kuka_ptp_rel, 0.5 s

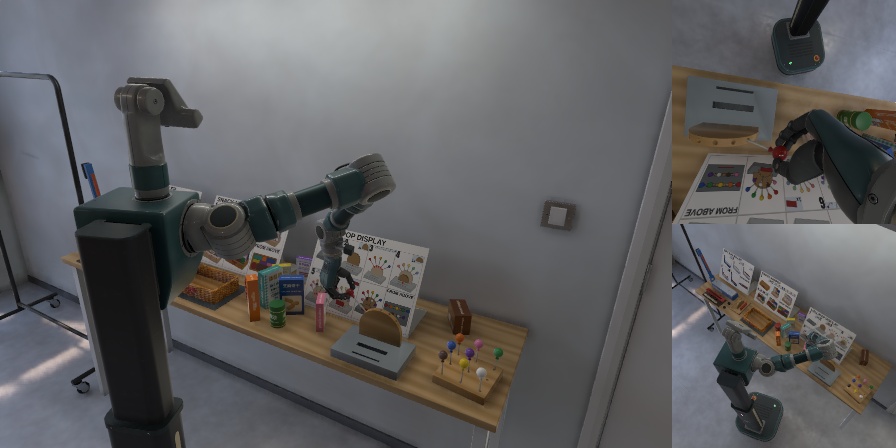R joints -57 122 21 109 89 -50 -87, 446 -377 171, 41 -53 -74, -49 55 -67, 17, tips 14 30 124, 23 62 125, 6 62 126, -10 43 56, -22 42 51. Torso joints 793. Base. Camera -792 -550 884, 92 16 -36, 17 -98 1

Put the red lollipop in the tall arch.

PTP_REL {A1 -2.55, A2 1.66, A3 -0.87, A4 -1.02, A5 -2.79, A6 0.83, A7 2.54}
GRIP(2.2)
